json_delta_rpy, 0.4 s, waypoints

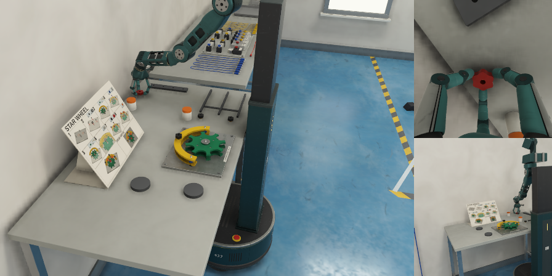R 595 -151 19, 8 1 -100, -60 80 -4, 41, tips 0 -29 153, 25 14 153, -26 15 152. Base. Camera -290 1673 1053, 21 -80 -56, -96 -27 2

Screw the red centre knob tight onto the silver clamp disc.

{"arm": {"grip": 0.16, "thumb": {"thumb_x": 0.0, "thumb_y": 12.8, "thumb_z": -5.3}, "index": {"index_x": -16.2, "index_y": -9.3, "index_z": -7.4}, "middle": {"middle_x": 14.1, "middle_y": -7.9, "middle_z": -5.9}}, "base": {"forward": -0.3, "left": 0.0, "turn_left": 0.0}}
